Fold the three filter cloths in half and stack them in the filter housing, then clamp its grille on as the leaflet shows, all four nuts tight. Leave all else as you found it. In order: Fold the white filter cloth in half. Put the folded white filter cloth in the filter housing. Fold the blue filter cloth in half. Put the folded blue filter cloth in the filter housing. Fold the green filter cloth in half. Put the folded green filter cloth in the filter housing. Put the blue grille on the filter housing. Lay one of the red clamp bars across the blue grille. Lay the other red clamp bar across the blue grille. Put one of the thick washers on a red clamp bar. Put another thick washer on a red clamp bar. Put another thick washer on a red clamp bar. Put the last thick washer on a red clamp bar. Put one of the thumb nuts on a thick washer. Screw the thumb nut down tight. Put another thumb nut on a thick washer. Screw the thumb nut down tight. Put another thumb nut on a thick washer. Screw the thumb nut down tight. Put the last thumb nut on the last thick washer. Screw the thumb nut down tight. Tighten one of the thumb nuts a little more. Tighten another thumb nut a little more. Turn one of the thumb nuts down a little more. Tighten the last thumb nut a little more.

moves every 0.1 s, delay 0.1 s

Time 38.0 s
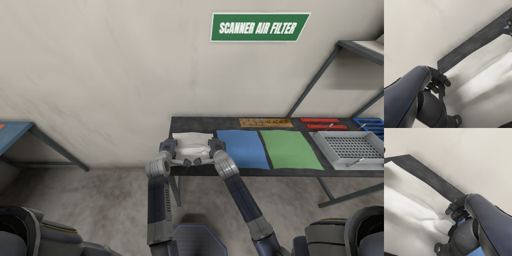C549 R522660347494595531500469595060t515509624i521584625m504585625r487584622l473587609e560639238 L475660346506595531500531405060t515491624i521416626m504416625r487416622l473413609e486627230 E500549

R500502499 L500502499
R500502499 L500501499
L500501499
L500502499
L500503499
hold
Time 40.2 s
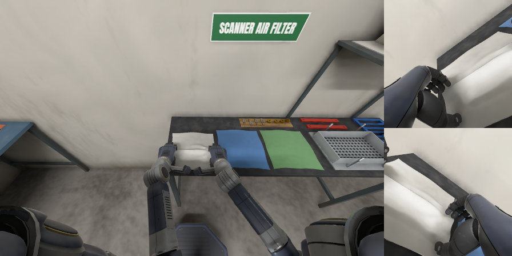C549 R522661337494595531500469595058t515511624i521584625m504585625r487584622l473587609e574636236 L475661339506595531500531405058t515489625i521416626m504416625r487416622l473413609e493621225 E500549

R500501493t500490500 Lt500510499
Rt500490500 L499502497
Lt500510500
L500501498500500500500
Rt499490499
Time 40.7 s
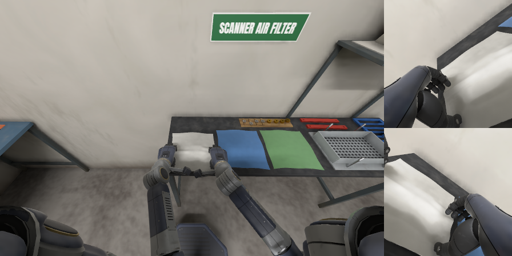C549 R523660336494595531500469595059t515510625i521584625m504585625r487584622l473587609e575635235 L475661338505595531500531405060t515491624i521416626m504416625r487416622l473413609e494620224 E500549

L500502498e507495502
Rt499486498i500504500m500504500r500505500l500504500 Lt499513499i500496500m500496500r500496500l500496500
R499499499t499483498i500506500m500506500r500507500l500505499 L499499498t499516498i500494500m500494500r500494500l500495499
R499495499t499482498 L499496499t500517498l500496499e507494503
R499493499 L499494500t500514498r500497500e510492505
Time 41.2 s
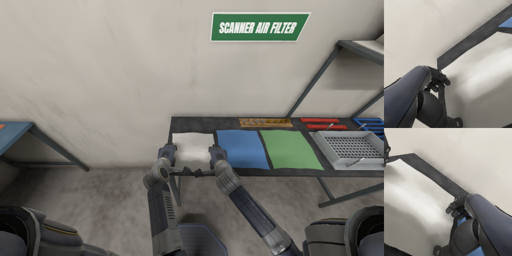C549 R522660336494595531500469595072t515501624i521589625m504589625r487590622l473590609e575635235 L475660338505595531500531405073t515499624i521411626m504411625r487411622l473410609e496618225 E500549

R500492501500500500500t500495499l499503499 L500492501t500505500e510492506
R500494508496500499500t501507501 L500494506497500500500t500493501
R499497516492500499500t501510502 L500498513492500500500t500489502
R498500519490500500500t500509501 L499500517490500500500
R499501519490500500500t500505501 L499500517490500500500t500495500
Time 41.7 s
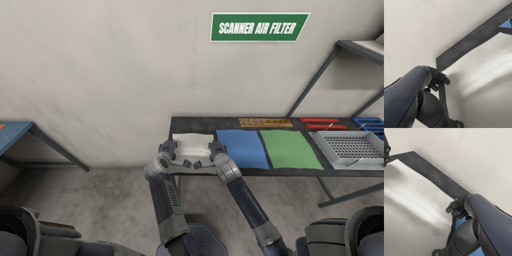C549 R522658341495597523500477597075t515500624i521590625m504591625r487591622l473590609e564638238 L475658342505597523500523403075t515500624i521410626m504410625r487409622l473410609e502614234 E500549

R499500518490500500500 L499500516490500500500t500498500e507493535
R499500517490500500500 L500500515490500500500e504493534
R500500518490500500500 L500500515490500501500
R500500518490500499500 L500500515491500501500
R500504511494500499500 L499504510494500500500
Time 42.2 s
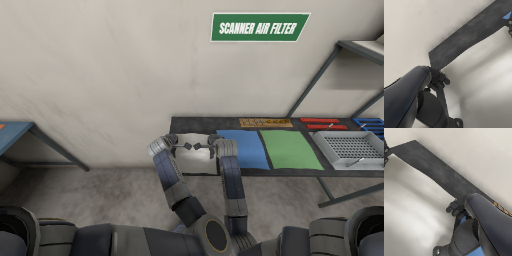C549 R522659351495600501500499600072t515503625i521590625m504591625r487591622l473591609e529636252 L475659351505600502500502400072t515497624i521410626m504410625r487409622l473410609e507607256 E500549

R500508503 L499508503
R501510498 L500510499
R500509498 L501510498
R500507499 L500507498
hold
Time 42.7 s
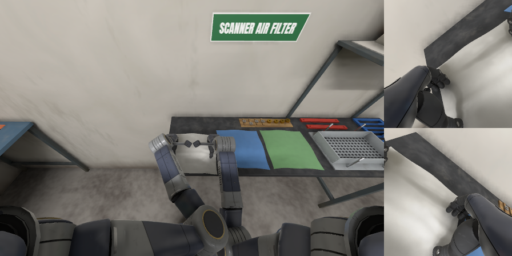C549 R522663352496600500500500600072t515503625i521590625m504591625r487591622l473591609e529636253 L475663352505600500500500400072t515497624i521410626m504410625r487409622l473410609e506609258 E500549

hold
hold
Rm500501501
L500501499
R499501499 L500502499
R499502499m501501501
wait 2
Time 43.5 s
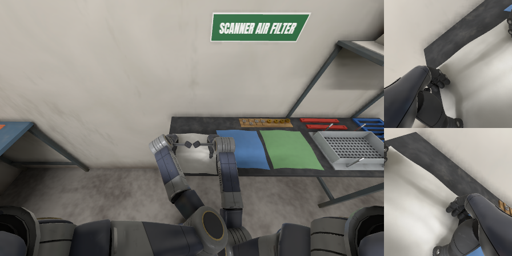C549 R522663352496600501500499600071t515503625i521590625m504590625r487591622l473591609e529636252 L475664352505600501500501400072t515497624i521410626m504410625r487409622l473410609e505609258 E500549

L499502500m501500501
hold
Rm500502500 L500502499
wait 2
Rt500504500i500495500m500495500r500496500l500495501 Lt500495500i500504500m500505500r500505500l500504500
Rl500495501
Rt500504500i500495500r500496500l500497500 L500502499i500505500r500505500
Rt500504500i500495500m500495500r500496500l499502499 Lt500496500i500505500m500505500r500505500
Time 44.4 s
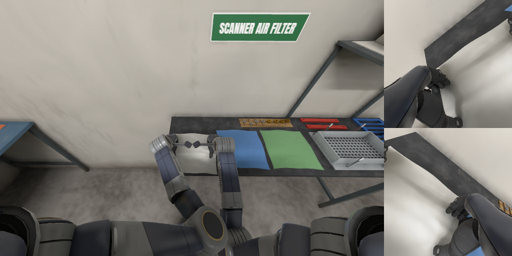C549 R522663352496600501500499600066t515506625i521586625m504589625r487588622l473584611e529636252 L475663352505600501500501400067t515494624i521413626m504411625r487413622l474416610e505609258 E500549

Rt500504500i500495500r500496500l499503498 Lt500496500i500505500r500505500
Rt500504500i500495500r500495500l499504498 Lt500496500i500505500m500501500r500505500l499496498
R500501498t500504500i500495500r500495500l499508498 Lt500495500i500505500r500505500l499492498
Rt500504500i500495500m501495500r500495500 Li500505500r500505500
Rt500504500i500495500m501500500r500495500 Lt500495500i500505500m500500501r500505500
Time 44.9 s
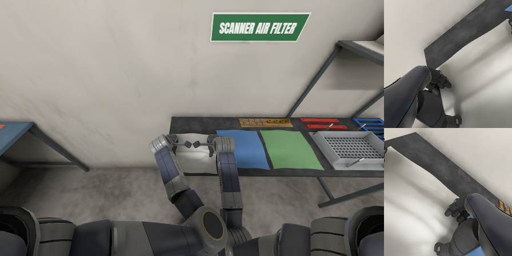C549 R522663352496600501500499600058t515510625i521579625m504588625r487581622l473584611e530636252 L475663352505600501500501400060t515491624i521421626m504411625r487420622l474415610e505609258 E500549

Rt500504500i500495500r500495500 Lt500495500i500505500r500505500
Rt500504500i500495500r500494499 Li500506500r500505500
R499502499t500504500i500495500r500494499 Lt500495500i500506500r500505500
Rt500504500i500495500r500495500 Li500506500r500505500
Ri500495500r500495500 Lt500496500i500506500r500505500
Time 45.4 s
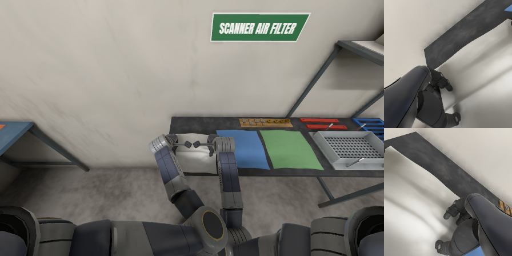C549 R523664352496600500500500600050t515514625i521570625m504588625r487572621l472590609e529636252 L475663352505600501500501400050t515485625i521430626m504410625r487429622l473410609e505609258 E500549

R499501499t500505500i500495500r500495500 Lt500496500i500506500r500505500
Ri500495500r500495500 Lt500496500i500506500r500505500
Rt500505500i500495500r500495500 Lt500495500i500506500r500505500
Rt500505500i500495500r500495500 Li500506500r500505500
Rt500506500i500495500r500495500 Lt500495500i500506500r500506500
